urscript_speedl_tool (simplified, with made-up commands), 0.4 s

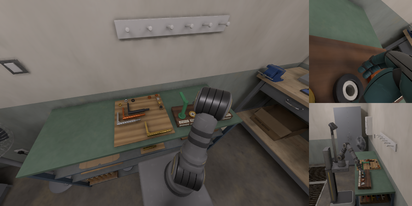R 374 620 488, 1 100 -1, 66 0 75, 63, tips 14 0 105, 18 77 105, 3 76 106. Base. Camera 688, 0 73 68, 100 0 0

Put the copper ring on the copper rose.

speedl(in_tool([0.102, -0.021, -0.167, -0.01, 0.01, -0.26]), a=5)
rq_move(41)
set_thumb([0.000, 0.005, 0.000])
set_index([0.000, 0.000, 0.000])
set_middle([0.000, 0.000, 0.000])
set_base([0.000, 0.000, 0.000])
